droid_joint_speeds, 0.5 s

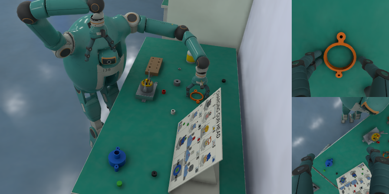R joints -7 147 55 101 -34 94 139, 322 -187 395, 0 0 -100, 0 100 0, 126, tips 0 -75 146, 12 74 147, -12 74 147. L joints 77 60 -66 74 86 -83 77, 561 327 16, 0 0 -100, -67 -74 0, 94, tips 0 56 145, 12 -55 147, -12 -54 147. Torso joints 468. Base. Camera 1288 -791 1067, -56 53 -64, 67 74 3

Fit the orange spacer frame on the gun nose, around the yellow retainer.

[0.00, 0.00, 0.00, 0.00, 0.00, 0.00, 0.00, 0.00, 0.000, 0.000, 0.000, 0.000, 0.000, 0.000, 0.000, 0.000, 0.000, 0.00, 0.00, 0.00, 0.01, 0.00, 0.00, 0.00, 0.37, 0.000, -0.014, 0.000, 0.000, 0.016, 0.001, 0.000, 0.018, 0.000, 0.000, 0.000, 0.000, 0.000]
